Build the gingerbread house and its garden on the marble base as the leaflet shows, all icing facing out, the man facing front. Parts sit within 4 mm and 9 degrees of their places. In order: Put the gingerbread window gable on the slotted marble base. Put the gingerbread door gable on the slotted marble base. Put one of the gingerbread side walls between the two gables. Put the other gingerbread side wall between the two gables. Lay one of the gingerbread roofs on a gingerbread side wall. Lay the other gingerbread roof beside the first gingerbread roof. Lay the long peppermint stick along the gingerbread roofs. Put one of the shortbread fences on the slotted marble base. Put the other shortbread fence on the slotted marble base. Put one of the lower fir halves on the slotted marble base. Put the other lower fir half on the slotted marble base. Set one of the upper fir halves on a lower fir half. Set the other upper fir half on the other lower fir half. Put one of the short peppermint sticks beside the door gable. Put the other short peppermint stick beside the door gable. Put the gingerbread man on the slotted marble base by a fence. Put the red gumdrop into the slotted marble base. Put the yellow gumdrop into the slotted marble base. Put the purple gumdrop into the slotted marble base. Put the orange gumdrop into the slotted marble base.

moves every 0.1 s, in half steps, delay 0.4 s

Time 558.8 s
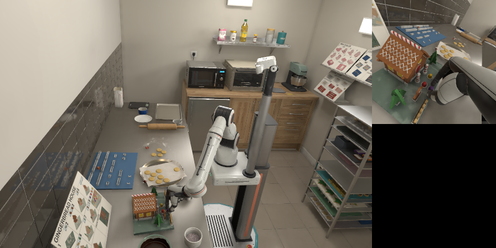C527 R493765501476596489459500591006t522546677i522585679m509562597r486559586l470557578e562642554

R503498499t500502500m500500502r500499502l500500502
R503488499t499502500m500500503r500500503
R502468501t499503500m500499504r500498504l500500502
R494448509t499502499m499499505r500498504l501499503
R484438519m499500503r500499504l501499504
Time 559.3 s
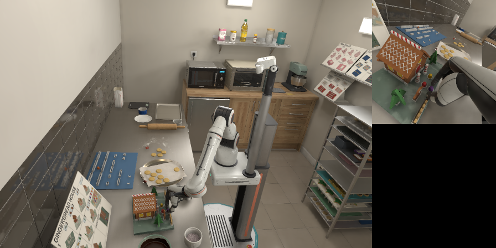C527 R493765501476596489459500591011t522542677i522587679m509562597r486559586l470557578e562642554

R471432536499502502500m499500503r500500503
R461434549i500499499m500501503r500500502l500500502
R446442560500504504500l500500501
R431460565500506504500i501500500m499501501r500500501l500500501
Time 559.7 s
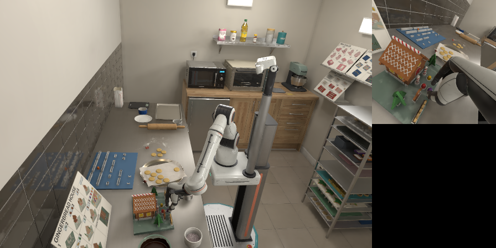C527 R492757501476596489459501591007t521545677i522588679m509561602r486557591l470556581e563638559

R424478566500506506500
R418488566500506506500m499500500
R418494566498508506500
R413500566499508508500
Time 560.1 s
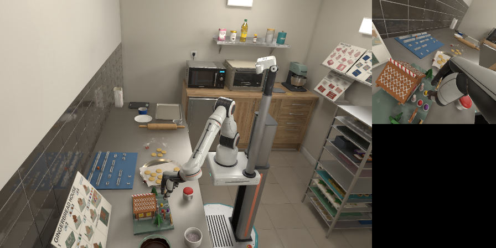C527 R484745510474596488460501592007t521546676i522587678m509562605r486557593l470555584e563633567

R413502566499508508500
R416504564499508508500
R415506563498508510500
R414508565499508508500
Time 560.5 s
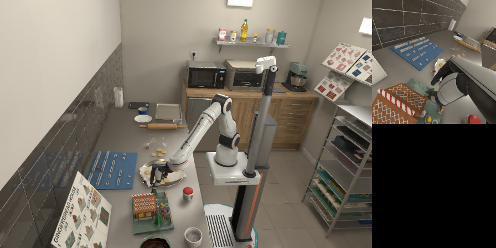C527 R464742526470595488465501594008t521546676i523587678m508562605r486557594l470555584e556632574

R413508562499508508500
R413510562499508508500
R415510561499508508500
R415510563498508510500
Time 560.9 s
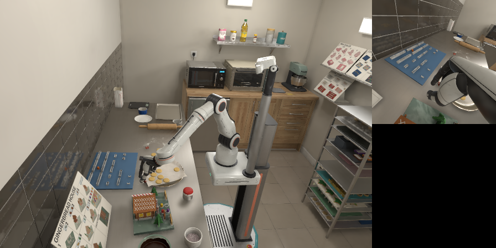C527 R447743538466593489470500595008t521546676i523587678m508562605r486557594l470555584e550634575

R415512561498506510500
R417512562499506508500
R415512561499508508500
R413512560498508510500
